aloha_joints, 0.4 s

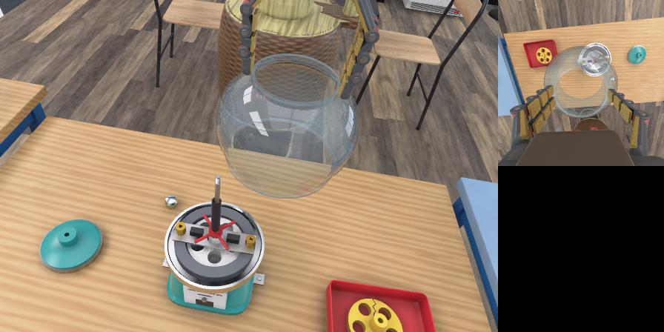R joints -10 17 19 74 0 70 6, 656 114 1184, 0 0 -100, 7 -100 0, 110. Torso joints 262. Base. Camera 1051 134 1422, -68 -11 -73, -26 96 9
[-0.175, 0.288, 0.327, 1.300, 0.006, 1.223, 0.106, 0.83, 0.262, 0.000, 0.000, 0.000]

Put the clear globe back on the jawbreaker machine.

[-0.065, 0.404, 0.275, 1.161, 0.000, 1.293, 0.001, 0.76, 0.262, 0.000, 0.000, 0.000]
